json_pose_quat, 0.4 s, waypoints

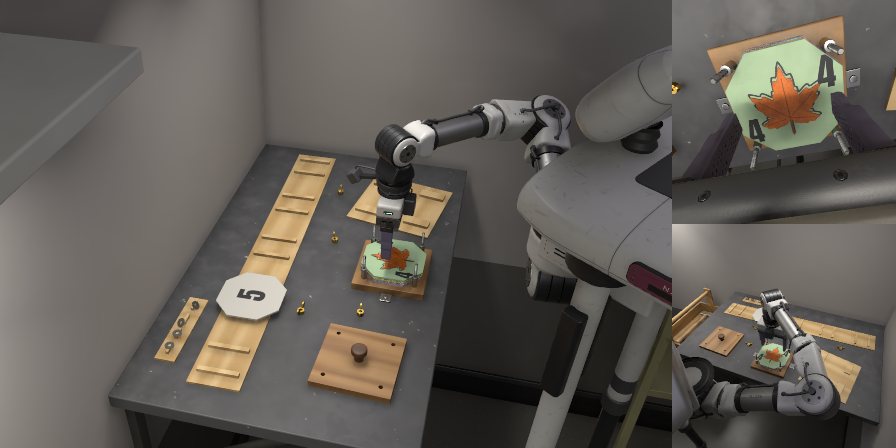R 565 107 88, 1 0 -100, 58 -81 1, 85. Base. Camera -222 960 987, 60 -53 -60, -66 -75 1
{"arm": {"position": [0.565, 0.107, 0.088], "rotation": [0.002, 0.952, 0.305, 0.002], "gripper": 0.085}, "base": [0.000, 0.000, 0.000]}

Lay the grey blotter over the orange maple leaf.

{"arm": {"position": [0.621, 0.261, 0.093], "rotation": [0.002, 0.905, 0.425, 0.000], "gripper": 0.110}}
